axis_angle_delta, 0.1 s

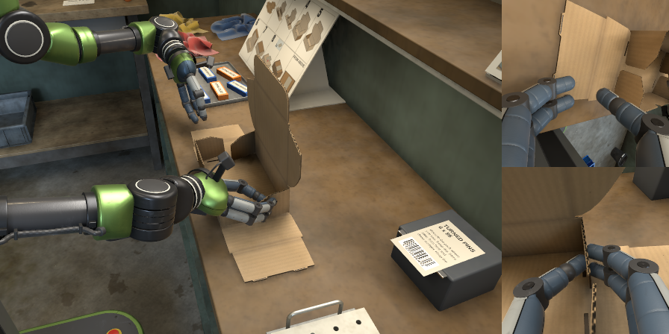R 533 -108 40, 90 -1 -44, 0 -100 1, 0, tips 0 -5 144, 12 8 146, -12 9 146. L 481 225 55, 19 -58 -79, 11 -79 60, 23, tips 0 21 145, 12 -20 146, -12 -19 146. Base. Camera 343 -656 554, 23 77 -60, 96 -29 0

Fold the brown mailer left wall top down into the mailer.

right position: -0.2 0.0 -1.0; rotation: 0.94 0.25 0.25 0.3; gripper: 0.0; thumb: 0.0 2.7 -1.7; index: 0.0 -2.2 -1.2; middle: 0.0 -2.4 -1.2
left position: 4.9 2.9 -1.9; rotation: 0.43 0.61 0.67 9.7; gripper: 2.4; thumb: 0.0 0.1 0.0; index: 0.0 -0.1 0.0; middle: 0.0 -0.1 0.0
